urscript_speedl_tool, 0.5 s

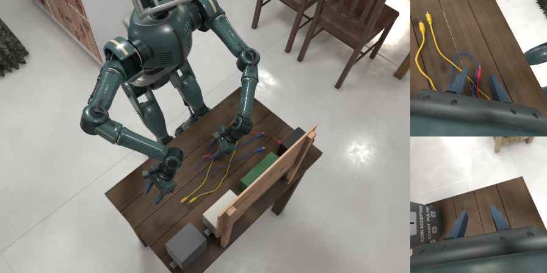R -199 1317 492, -45 81 -38, -65 0 76, 50. L 30 1390 724, -58 81 -12, -19 1 98, 49. Base. Camera 2246, 0 87 50, 100 0 0

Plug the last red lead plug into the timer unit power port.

speedl(in_tool([0.000, 0.000, 0.000, 0.00, 0.00, 0.00]), a=5) # right
rq_move(140) # right
speedl(in_tool([0.046, 0.027, 0.088, 0.02, 0.00, -0.02]), a=5) # left
rq_move(196) # left
set_base([0.000, 0.000, 0.000])
